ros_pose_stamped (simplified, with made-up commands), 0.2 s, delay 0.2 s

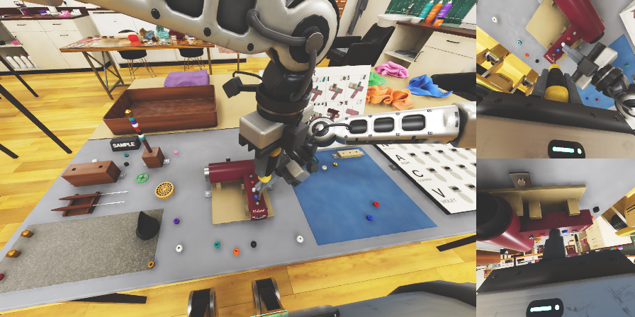R 355 -106 74, -18 69 -70, -97 -25 0, 0. L 313 -96 215, 0 0 -100, 52 -86 0, 29. Base. Head -8 47. Camera 118 -11 455, 68 -9 -73, -13 -99 0
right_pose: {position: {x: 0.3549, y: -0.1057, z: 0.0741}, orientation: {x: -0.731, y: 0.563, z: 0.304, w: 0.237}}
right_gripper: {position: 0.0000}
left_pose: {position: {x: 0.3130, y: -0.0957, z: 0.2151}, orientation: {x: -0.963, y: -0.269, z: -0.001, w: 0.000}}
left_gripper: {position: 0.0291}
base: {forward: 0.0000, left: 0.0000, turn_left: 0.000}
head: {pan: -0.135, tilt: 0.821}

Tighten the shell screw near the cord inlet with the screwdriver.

right_pose: {position: {x: 0.3548, y: -0.1058, z: 0.0712}, orientation: {x: -0.732, y: 0.563, z: 0.303, w: 0.234}}
left_pose: {position: {x: 0.3139, y: -0.0957, z: 0.2032}, orientation: {x: -0.947, y: -0.322, z: -0.001, w: -0.001}}
left_gripper: {position: 0.0195}
base: {forward: -0.0001, left: 0.0000, turn_left: 0.000}
